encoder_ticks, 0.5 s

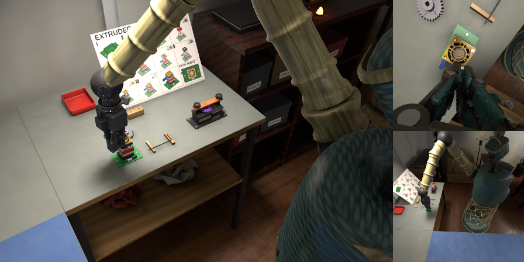R joints 145 11 6 108 -21 -38 -48, 719 -245 104, 2 1 -100, -89 46 -2, 5. Torso joints 557. Base. Camera 293 447 895, 17 -71 -68, -97 -26 2
3701,2177,2121,3280,1812,1615,1506,5,557,0,0,2048

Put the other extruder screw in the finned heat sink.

3695,2069,2022,3265,2030,1640,1886,20,557,0,0,2048
